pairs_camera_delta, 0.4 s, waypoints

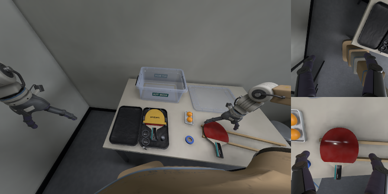R 479 185 624, 0 67 74, 97 20 -17, 126, tips 0 -86 139, 0 85 140. L -384 104 408, 0 67 74, 97 -19 18, 126, tips 0 75 146, 0 -74 147. Base. Head -15 48. Camera 1456, 0 -67 -74

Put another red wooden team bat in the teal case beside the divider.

R: position x=+0 y=+15 z=+16 rotation rx=-0.1 ry=+0.9 rz=+0.2 thumb thumb_x=+0 thumb_y=+0 thumb_z=+0 index index_x=+0 index_y=+0 index_z=+0 | L: position x=+0 y=+0 z=+0 | base forward=+0 left=+0 turn_left=+0.0
